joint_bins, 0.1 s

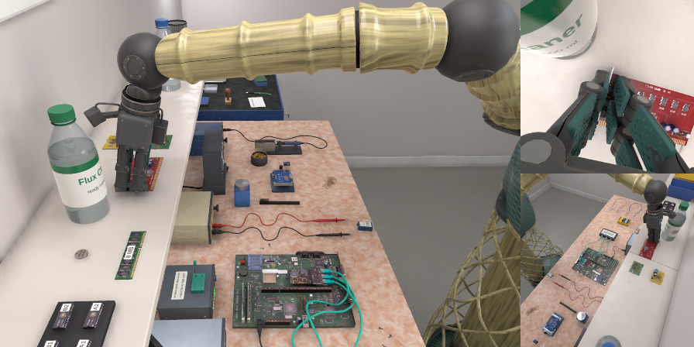R joints 119 0 -65 68 58 -66 -14, 854 -684 420, 19 -18 -97, -71 -71 0, 10. Torso joints 766. Camera 1145 -94 839, -62 -56 -55, -68 74 2

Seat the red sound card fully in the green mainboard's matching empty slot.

128 128 128 128 128 128 128 0 128
